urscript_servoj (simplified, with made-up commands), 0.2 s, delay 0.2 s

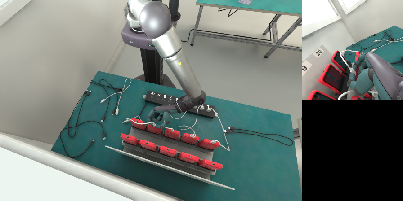R joints -31 69 23 81 -90 94 -135, 580 218 142, 90 -21 -39, -23 -97 -1, 0, tips 18 36 105, 18 57 108, 6 44 65, -10 41 58, -22 41 52. Torso joints 743. Base. Camera 738 291 754, -42 -18 -89, -29 96 -6
servoj([-0.5378, 1.1986, 0.4089, 1.4122, -1.5763, 1.6397, -2.3595])
rq_move(254)
set_thumb([0.018, 0.036, 0.105])
set_index([0.018, 0.057, 0.108])
set_middle([0.006, 0.044, 0.065])
set_ring([-0.010, 0.041, 0.058])
set_little([-0.022, 0.041, 0.052])
set_torso([0.743])
set_base([0.000, 0.000, 0.0000])

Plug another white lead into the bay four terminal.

servoj([-0.5414, 1.2052, 0.4055, 1.4062, -1.5743, 1.6453, -2.3463])
rq_move(217)
set_thumb([0.017, 0.027, 0.107])
set_index([0.018, 0.067, 0.107])
set_middle([0.006, 0.044, 0.073])
set_ring([-0.010, 0.040, 0.066])
set_little([-0.021, 0.039, 0.059])
